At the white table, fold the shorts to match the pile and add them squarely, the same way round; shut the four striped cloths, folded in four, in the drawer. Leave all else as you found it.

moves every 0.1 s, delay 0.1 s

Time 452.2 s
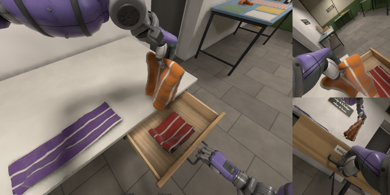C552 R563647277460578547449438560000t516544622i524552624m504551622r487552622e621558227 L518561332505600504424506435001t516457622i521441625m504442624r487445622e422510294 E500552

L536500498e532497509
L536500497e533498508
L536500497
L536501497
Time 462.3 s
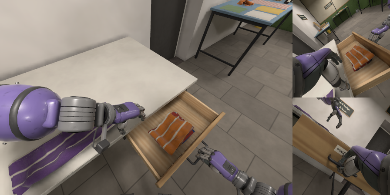C552 R563648277460579547449438560000t516544622i524552624m504550622r487552622e621558227 L485602295504600502425505434073t514497625i521409626m504409625r487408622e390543269 E500552

L455498496e475482454
L454499496499499501500t500502500i499498500m500498500r500498500e478484451
L456499496499499501500
L455499496498499501500i500499500r500499500
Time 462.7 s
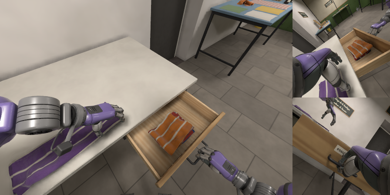C552 R563648277460579547449438560000t516544622i524552624m504550622r487552622e621558227 L465601293503600501426503433077t515499625i521407626m504407626r488406622e378535248 E500552

L455501496t500501500
L454503495499499501500
L456505493
L456507493500500500500
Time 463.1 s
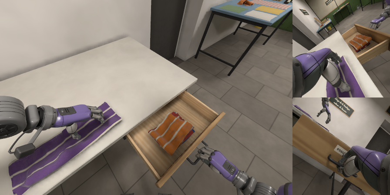C552 R563648277460579547449438560000t516544622i524552624m504550622r487552622e621558227 L446602291503600499427501432080t515501625i521406626m504406625r488406622e374531228 E500552

L456509493
L460510493
L474514494
L489518496
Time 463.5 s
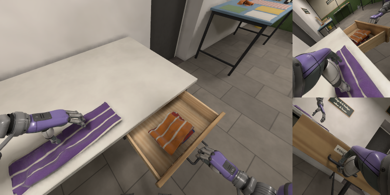C552 R563648277460579547449438560000t516544622i524552624m504550622r487552622e621558227 L427605288503600499427502432080t515501625i521406626m504406625r488406622e375527214 E500552

L497513498
hold
L500500499
hold
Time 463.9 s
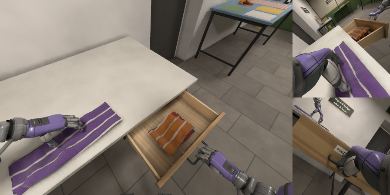C552 R563648277460579547449438560000t516544622i524552624m504550622r487552622e621558227 L424611287503600499427501432080t515501625i521406626m504406625r488406622e375528215 E500552

hold
L500502499
L500504498
L499507497
L499509496
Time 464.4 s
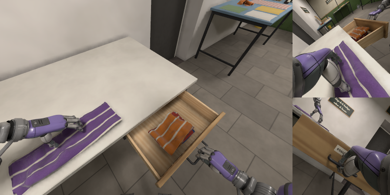C552 R563648277460579547449438560000t516544622i524552624m504550622r487552622e621558227 L424611287503600499427501432080t515501625i521406626m504406625r488406622e375528215 E500552

L500510497
L500510498
L500508499
L500506500
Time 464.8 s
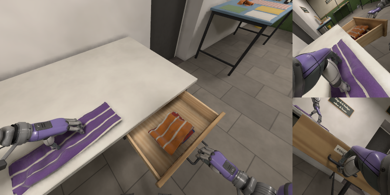C552 R563648277460579547449438560000t516544622i524552624m504550622r487552622e621558227 L424616286503600499427501432080t515501625i521406626m504406625r488406622e375528216 E500552

Lt500499500m500499500
L499505499t500498500
Lm500498501
hold
Lt500496500i500501500m500500501r500501500
Lt500492501i500503500m500502500r500506500
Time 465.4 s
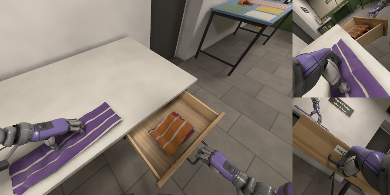C552 R563648277460579547449438560000t516544622i524552624m504550622r487552622e621558228 L424616286502600500427501432081t515502624i521406626m504407625r488406622e374528217 E500552

Lt500485501i500506500m500505500
Lt500482501i500508500m500506500r500505500
Lt500482501m500506501r500503500
Lt501481500i499507500m500506500r500504500
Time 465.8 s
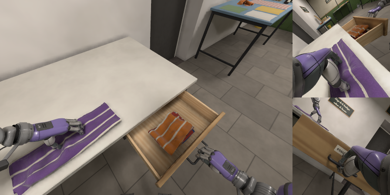C552 R563648277460579547449438560000t516544622i524552624m504550622r487552622e621558228 L424616286502600499427501432069t515496625i521412626m504411625r488412622e374528217 E500552

Li499507500m500506500r500504500
Lt501484499i500507500m500506500r500505500
Lt501485498i500507499m500507500r500506500
Lt501490499m500506500r500507500
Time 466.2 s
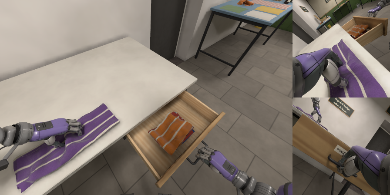C552 R563648277460579547449438560000t516544622i524552624m504550622r487552622e621558228 L424616286502600499427500432051t515484625i521419626m504418625r488417622e374528217 E500552

Li500505500m500505500r500506500
Lt501500500i500501500m500502500r500502500
Lt500504500i500498500m500498500r500497500
Lt500508501i500496501m500496501r500495500
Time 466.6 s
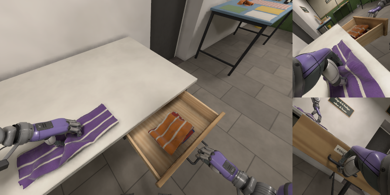C552 R563648277460579547449438560000t516544622i524552624m504550622r487552622e621558228 L424616286502600499427501432042t515480624i521423625m504422625r488423622e374528217 E500552

Lt500508501i500496501
Lt500509501i500496500m500496501
Lt501509501r500499500
Lt501510501i501497500m499497501
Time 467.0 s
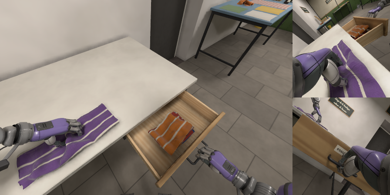C552 R563648277460579547449438560000t516544622i524552624m504550622r487552622e621558228 L424616286502600499427501432049t514483624i521419625m504420625r488419622e374528217 E500552

hold
Lt501510500i500500501m500497501
Lt501503500i500503500m500501500r500502500
Lt501497500i500502500r500505500
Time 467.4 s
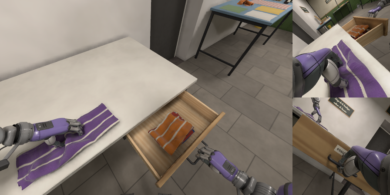C552 R563648277460579547449438560000t516544622i524552624m504550622r487552622e621558228 L424616286502600499427501432055t515488624i521418626m504419625r488418622e374528217 E500552

Lt501488499i500505499m500503500
Lt501481498i499508499m500505499
Lt501481497i499509499m500505499
Lt501484497i500509499m500506499r500503500
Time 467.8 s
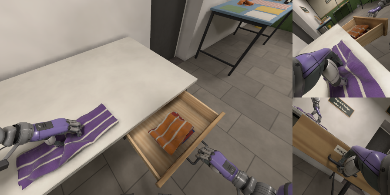C552 R563648277460579547449438560000t516544622i524552624m504550622r487552622e621558228 L424616286502600499427501432040t515478623i521423625m504422624r488423622e374528217 E500552

Lt501489498i500509499m500506500r500505500
Lt501493499i500509499m500506500r500506500
L498504497499500501500t501495499i500507499m500505500r500506500
Lt500496499i500506499m500504500r500505500
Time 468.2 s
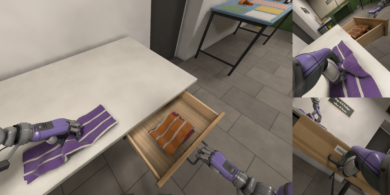C552 R563648277460579547449438560000t516544622i524552624m504550622r487552622e621558227 L424616286503600500427502432018t516464621i521431624m504430624r488429622e374528217 E500552

L499503498t500496499i500506499m500504500r500504500
Lt500496500i500505500r500503500
Li500504500m500502501r500503500
Lt500497500i500504500m500502501r500503500
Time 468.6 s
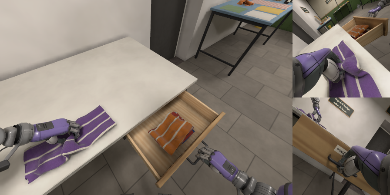C552 R563648277460579547449438560000t516544622i524552624m504550622r487552622e621558227 L424616286502600499427501432009t516460620i521436623m504435623r488434622e374528217 E500552

Lt500496499i500505499m500503500r500503500
Lt500496499m500503500r500503500
Lt500496499i500504500
Lt500496499m500503501r500502500
L498502498i500504499m500503500r500502500
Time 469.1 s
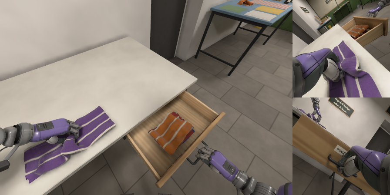C552 R563648277460579547449438560000t516544622i524552624m504550622r487552622e621558227 L424616286502600499427501432005t516458621i521439623m504437623r488438622e374528217 E500552

Lt500495499i500505499m500503500r500502500
Lm500503500r500502500
Lt500495498
Lt500494498i500505499m500504500r500502500
hold
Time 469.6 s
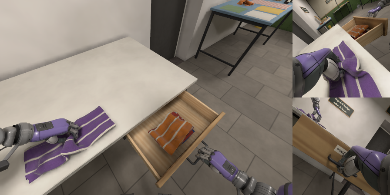C552 R563648277460579547449438560000t516544622i524552624m504550622r487552622e621558227 L424616286502600499427501432002t516457621i521441624m504440624r488441622e374528217 E500552

Lt500493498i499506498m500504499r500502500
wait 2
L499503499i500506498m500504499
Lr500501500
L499501499t500492497
L499497499e500502496
L499491499i500507498r500501499e500501493
L500483499m501503499e501499489
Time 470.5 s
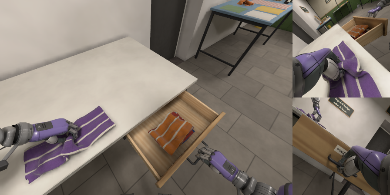C552 R563647277460579547449438560000t516544622i524552624m504550622r487552622e621558227 L424615286502600499427501432001t516457622i521441624m504441624r488443622e375528216 E500552

L500479499r500501500
L500478499
L500477500
L500477500
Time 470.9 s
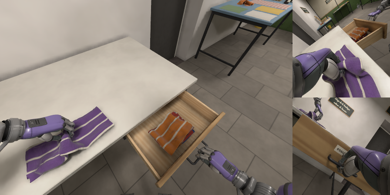C552 R563648277460579547449438560000t516544622i524552624m504550622r487552622e621558227 L424607286502600499427501432001t517457622i521441624m504441624r488444622e375528211 E500552

L500477500m500503499
L500477499
L500478499
L500478500t500491497
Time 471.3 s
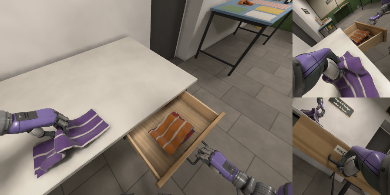C552 R563648277460579547449438560000t516544622i524552624m504550622r487552622e621558227 L424598286502600499427501432001t517457622i521441624m504442624r488444622e376527207 E500552

L500478501501501500500
L500478501m500504499r500501500e501503494
L500478500501501499500i500507498
L500478500
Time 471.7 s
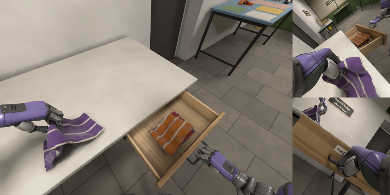C552 R563648277460579547449438560000t516544622i524552624m504550622r487552622e621558227 L424588286502600500426501433001t517457622i521441624m504442625r488444622e377527204 E500552

L500477501501501500500t500491496
L500477501t500490496i499508497r500501500
L500479501
L500484500501501499500
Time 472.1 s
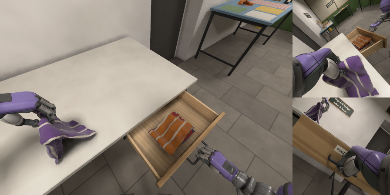C552 R563648277460579547449438560000t516544622i524552624m504550622r487552622e621558227 L424578287502600501425502433000t517457622i521441625m504442625r488445622e377527203 E500552

L500489500
L500494500500500500500
hold
hold
